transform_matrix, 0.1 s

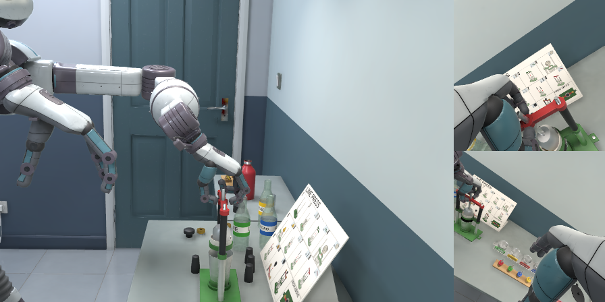R 432 -542 445, 0 0 -100, 100 0 0, 119, tips 21 -14 152, 30 130 154, 6 130 155. L 735 -163 257, 4 -1 -100, -100 -2 -4, 14, tips 24 -34 133, 26 -82 135, 9 -55 89. Base. Camera 658 -1318 702, 7 97 -25, 100 -6 4
right matrix: -0.001 1.000 0.000 0.432 1.000 0.001 0.000 -0.542 0.000 0.000 -1.000 0.445; gripper: 0.119; thumb: 0.021 -0.014 0.152; index: 0.030 0.130 0.154; middle: 0.006 0.130 0.155
left matrix: 0.024 -0.999 0.036 0.735 -1.000 -0.025 -0.008 -0.163 0.009 -0.036 -0.999 0.257; gripper: 0.014; thumb: 0.024 -0.034 0.133; index: 0.026 -0.082 0.135; middle: 0.009 -0.055 0.089
base: 0.000 0.000 0.000

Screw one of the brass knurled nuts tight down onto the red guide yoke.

left matrix: 0.024 -0.999 0.037 0.735 -1.000 -0.025 -0.009 -0.163 0.009 -0.036 -0.999 0.273; gripper: 0.023; thumb: 0.024 -0.028 0.133; index: 0.025 -0.089 0.135; middle: 0.009 -0.055 0.092
